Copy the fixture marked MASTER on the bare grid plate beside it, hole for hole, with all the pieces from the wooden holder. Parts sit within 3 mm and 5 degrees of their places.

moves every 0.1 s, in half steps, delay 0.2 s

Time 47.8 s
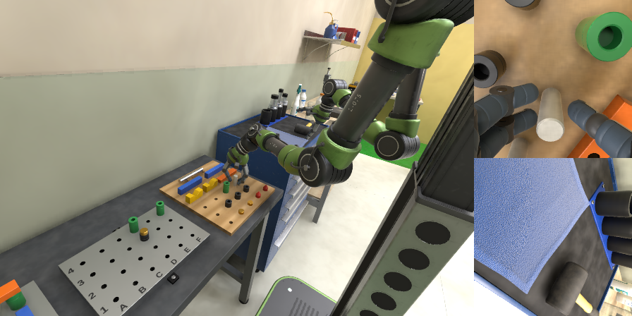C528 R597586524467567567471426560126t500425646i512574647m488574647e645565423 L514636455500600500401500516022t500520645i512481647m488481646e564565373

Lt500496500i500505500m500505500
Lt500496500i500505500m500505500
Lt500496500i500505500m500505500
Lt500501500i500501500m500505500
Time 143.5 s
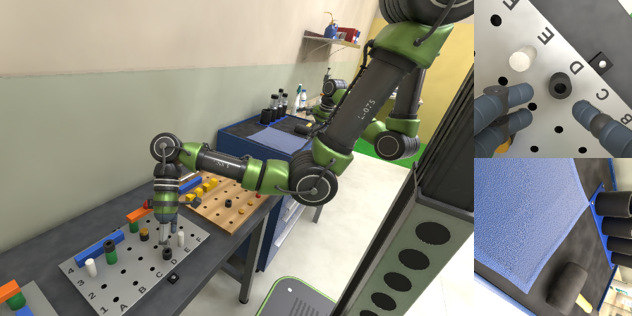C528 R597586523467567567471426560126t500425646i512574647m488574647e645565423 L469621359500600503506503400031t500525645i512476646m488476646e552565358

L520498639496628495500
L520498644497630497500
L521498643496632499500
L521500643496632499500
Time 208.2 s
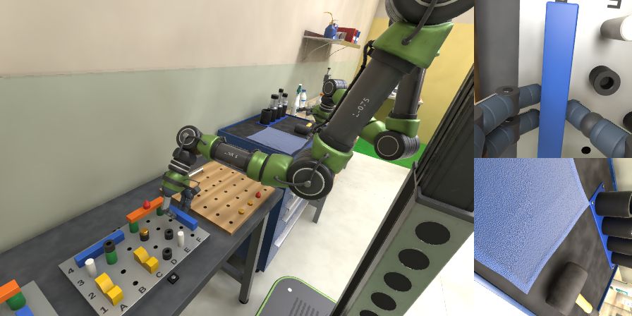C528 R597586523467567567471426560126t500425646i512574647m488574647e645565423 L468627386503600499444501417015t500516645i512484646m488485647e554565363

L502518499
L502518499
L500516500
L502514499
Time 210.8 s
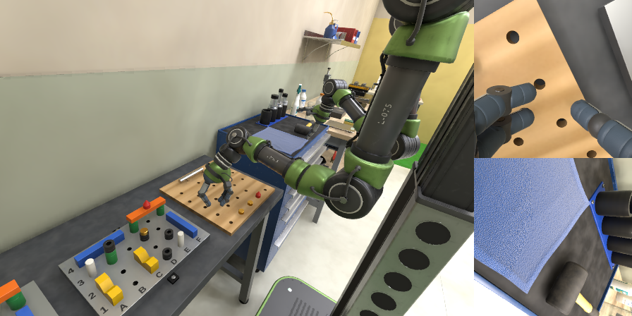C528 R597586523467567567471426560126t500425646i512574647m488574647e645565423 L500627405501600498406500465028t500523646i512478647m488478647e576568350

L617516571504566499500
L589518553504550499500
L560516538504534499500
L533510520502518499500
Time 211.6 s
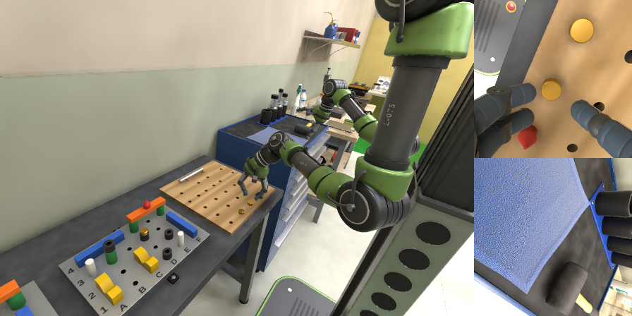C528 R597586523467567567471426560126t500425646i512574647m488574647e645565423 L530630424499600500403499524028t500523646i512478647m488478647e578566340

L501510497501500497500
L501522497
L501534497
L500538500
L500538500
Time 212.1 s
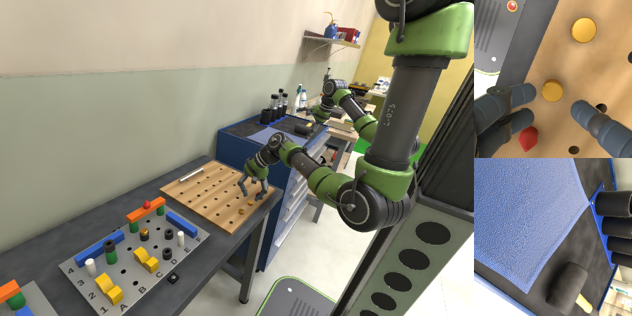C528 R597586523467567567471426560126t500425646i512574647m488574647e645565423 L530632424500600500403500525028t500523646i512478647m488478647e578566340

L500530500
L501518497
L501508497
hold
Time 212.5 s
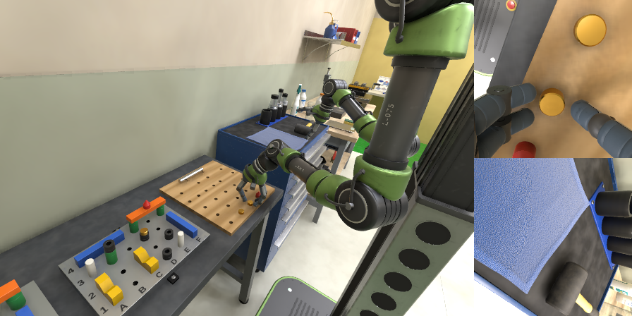C528 R597586523467567567471426560126t500425646i512574647m488574647e645565423 L530638424501600500403501525028t500523646i512478647m488478647e578567341

hold
Lt500495500i500505500m500506500
hold
Lt500495500i500505500
Lt500495500i500505500m500506500
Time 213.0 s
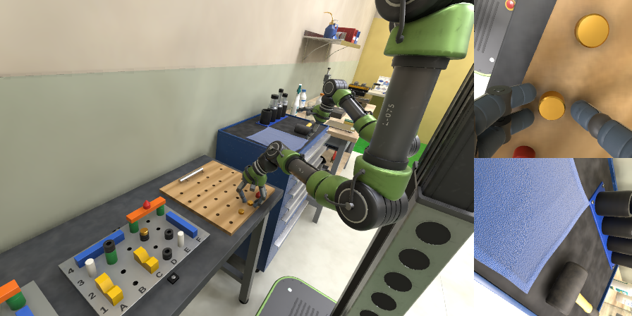C528 R597586523467567567471426560126t500425646i512574647m488574647e645565423 L530639424500600500403500525027t500523645i512479647m488478647e578567341

Lt500495500i500505500m500506500
Lt500495500i500505500m500506500
Lt500499499i500501499m500502499
Lt500495498i500504498m500504498
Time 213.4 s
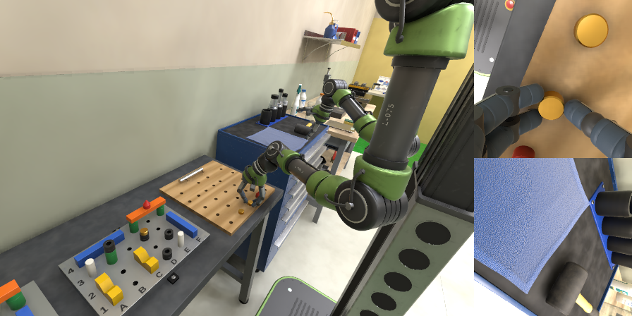C528 R597586523467567567471426560126t500425646i512574647m488574647e645565423 L530639424500600500403500525016t500517646i512484647m488485647e578567341

Lt500491496i500506497m500506497
Lt500489496i500508497m500507497
hold
Lt500491497
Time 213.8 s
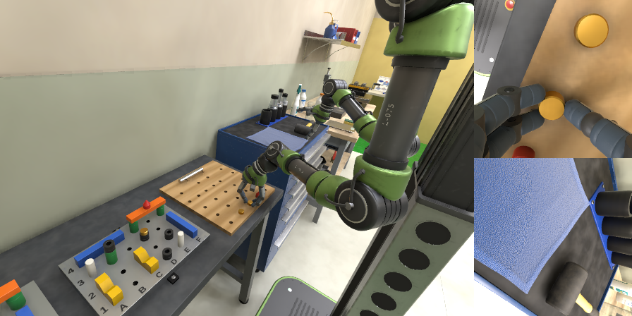C528 R597586523467567567471426560126t500425646i512574647m488574647e645565423 L530639424500600500403500525014t500517645i512485646m488486647e578567341

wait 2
L502490499
L502476499
L500450500
L499428498
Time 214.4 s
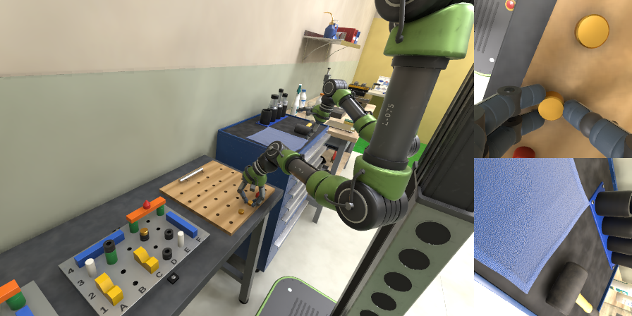C528 R597586523467567567471426560126t500425646i512574647m488574647e645565423 L530639424500600500403500525013t500516645i512485646m488486646e578567341

L492412488500492500500
L480408475500480500500
L457418450500460500500
L436434427499440498500
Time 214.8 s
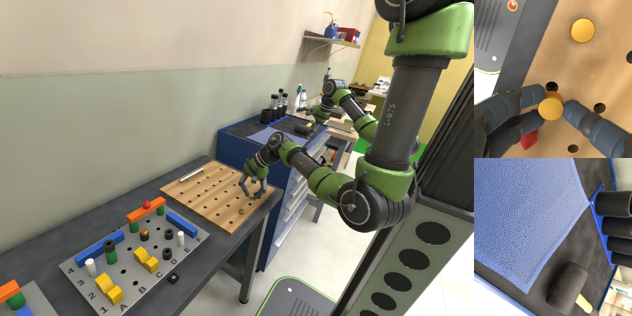C528 R597586523467567567471426560126t500425646i512574647m488574647e645565423 L530629424500600500403500524013t500516645i512485646m488486646e578566339

L414458403499420498500
L400480387499406498500
L392494377497398499500
L389498374497396499500
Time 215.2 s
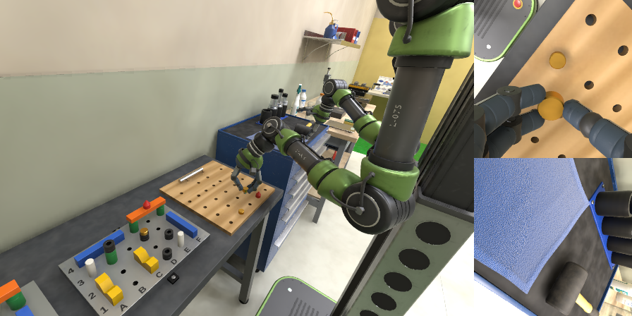C528 R597586523467567567471426560126t500425646i512574647m488574647e645565423 L518616411502600501401502486013t500516645i512485646m488486646e582566341

L390500376498396501500
L389500374498396501500
L389500374498396501500
L389502374500396500500
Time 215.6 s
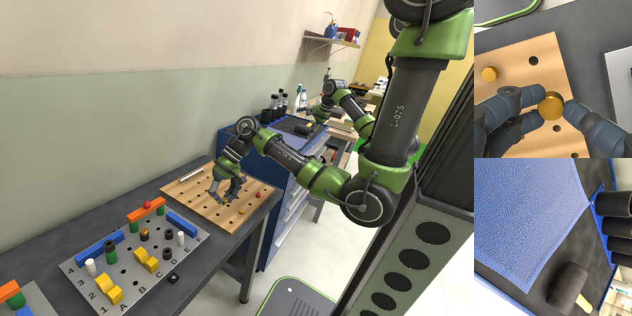C528 R597586523467567567471426560126t500425646i512574647m488574647e645565423 L501616393502600502422503438013t500516645i512485646m488486646e580567347

L392506375500398500500
L396512380498402501500
L412524397497416499500
L431534419497434499500
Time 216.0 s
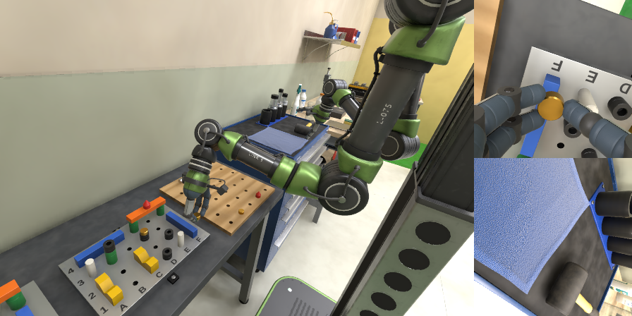C528 R597586523467567567471426560126t500425646i512574647m488574647e645565423 L483616372501600504472505404013t500516645i512485646m488486646e567567356

L458536447498456501500
L477528472
L494516489499490503500
hold
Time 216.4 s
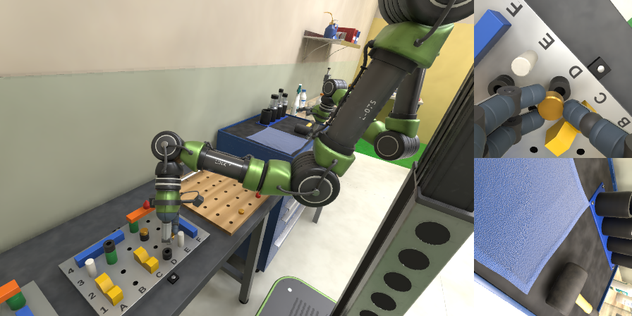C528 R596586523467567567471426560126t500425646i512574647m488574647e645565423 L469621357500600504514504401013t500516645i512485646m488486646e552565357

hold
hold
hold
L502504499
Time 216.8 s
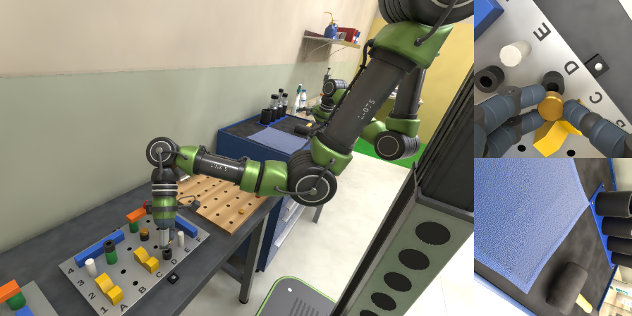C528 R597586523467567567471426560126t500425646i512574647m488574647e645565423 L468624356499600504519504402013t500516645i512485646m488486646e551565357

L502510499
L502516499
L502520499
L502520499
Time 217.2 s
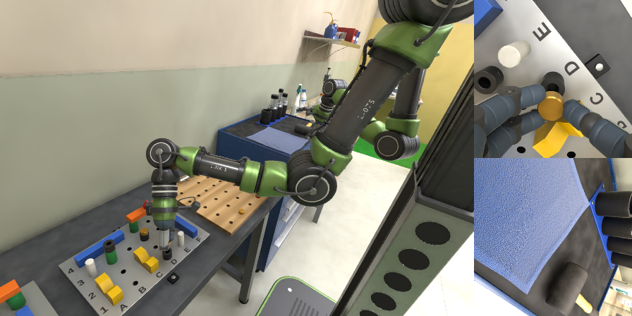C528 R597586523467567567471426560126t500425646i512574647m488574647e645565423 L468625356499600504519504402013t500516645i512485646m488486646e551565357

L502518499
L502516499
L503514501
L503514501
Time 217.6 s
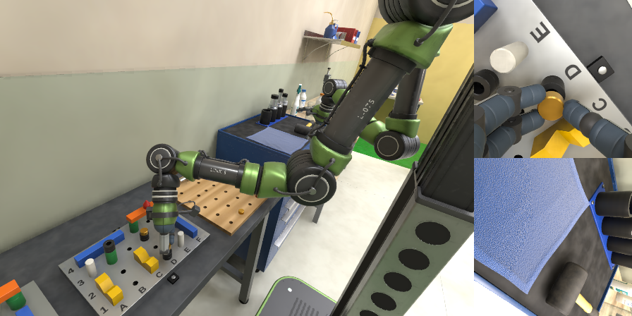C528 R597586523467567567471426560126t500425646i512574647m488574647e645565423 L468628356499600504519504402013t500516645i512485646m488486646e550565357

L502512499
L502508499
hold
hold
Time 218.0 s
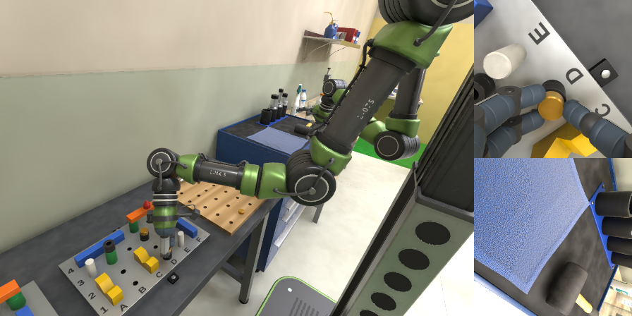C528 R597586523467567567471426560126t500425646i512574647m488574647e645565423 L468631356499600504519504402013t500516645i512485646m488486646e550565357

Lt500494498i500506498m500505498
L502498499t500498499i500502499m500502499
Lt500501500i500499500m500499500
L502494499t500502500i500498500m500498500
L502486499t500503500i500497500m500497500
L502474499t500504500i500496500m500496500
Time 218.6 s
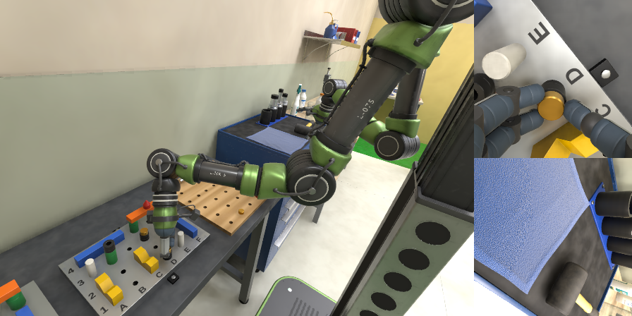C528 R597586523467567567471426560126t500425646i512574647m488574647e645565423 L468631356499600504519504402015t500517645i512484646m488485647e550565357

L504458501500502500500t500505500i500495500m500494500
L509448507500508500500t500503500
L525454523499522498500t500502500
L543470544499542498500
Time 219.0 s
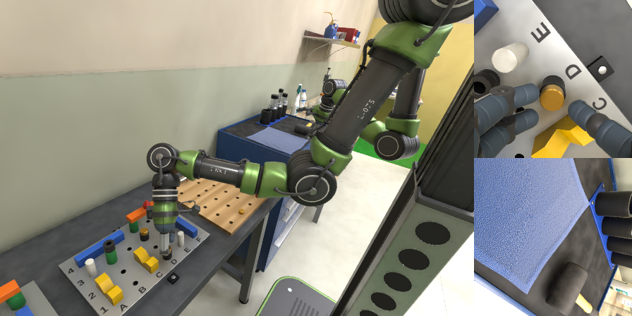C528 R597586523467567567471426560126t500425646i512574647m488574647e645565423 L468626356499600504518504402025t500522645i512480646m488480647e551565357

L570486571497566499500
L588494592498588501500
L604496607498602501500
L611498613500608500500
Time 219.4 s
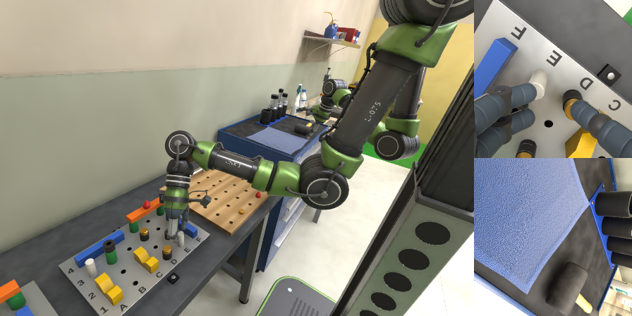C528 R597586523467567567471426560126t500425646i512574647m488574647e645565423 L476622364501600503491503400028t500523645i512478646m488478647e558566357

L613498615501610502500
L613502615501612502500
L613508615501612502500
L611518615500610500500
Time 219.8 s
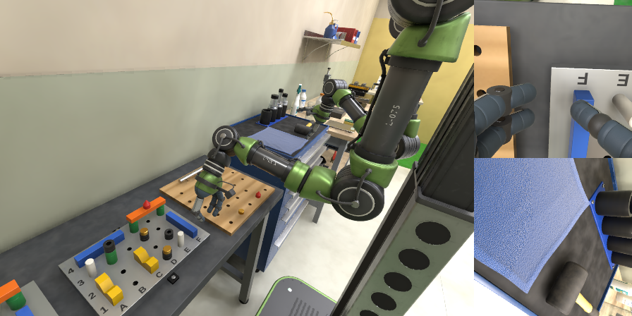C528 R597586523467567567471426560126t500425646i512574647m488574647e645565423 L495621384501600500433501426028t500523645i512478647m488478647e577567351

L604534607502602499500
L593544594504590499500
L572544570504568499500
L549534548504546501500
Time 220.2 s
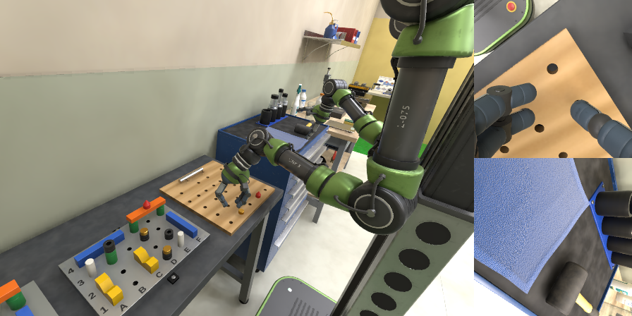C528 R597586523467567567471426560126t500425646i512574647m488574647e645565423 L513625403500600498402500480028t500523645i512478646m488478647e584566340

L527520527504526499500
L512510510502512499500
L503502503
hold
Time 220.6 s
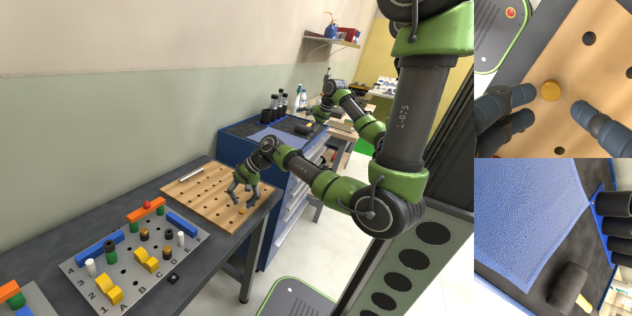C528 R597586523467567567471426560126t500425646i512574647m488574647e645565423 L521630411500600499400500507028t500523645i512478646m488478647e583565336

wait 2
L500510500
L500522500
L500534500
L499540498
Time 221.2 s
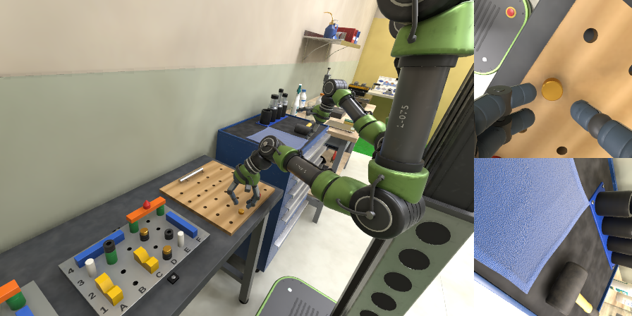C528 R597586523467567567471426560126t500425646i512574647m488574647e645565423 L521631411500600500400500508028t500523645i512478646m488478647e583565336

L499536498
L501530497
L502518499
hold
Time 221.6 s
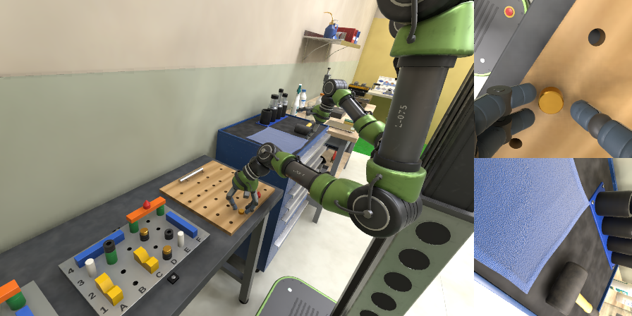C528 R597586523467567567471426560126t500425646i512574647m488574647e645565423 L521638411500600500400500508028t500523645i512478646m488478647e583566337

hold
hold
Lt500496500i500505500m500505500
hold
Lt500496500m500505500
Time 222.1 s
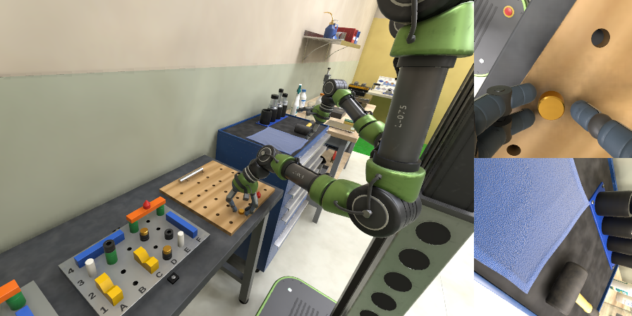C528 R597586523467567567471426560126t500425646i512574647m488574647e645565423 L521639411500600500400500508027t500523645i512478646m488478646e582566338

Lt500496500i500505500m500505500
Lt500496500i500505500m500505500
Lt500496500i500505500m500505500
Lt500501500i500500499m500505500
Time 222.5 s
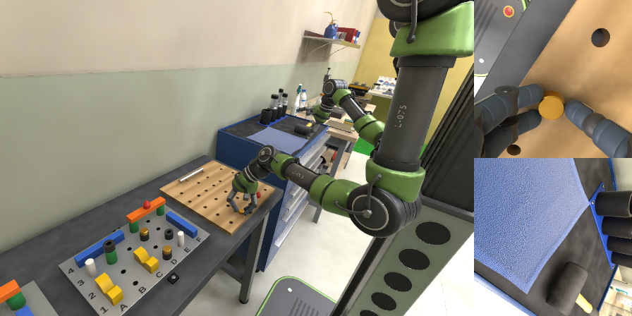C528 R597586523467567567471426560126t500425646i512574647m488574647e645565423 L521639411500600500400500508017t500518645i512484647m488484647e582566338

Lt500497499i500503499m500502499
Lt500493497i500505498m500504498
Lt500489496i500508498m500506497
hold
Lt500491497
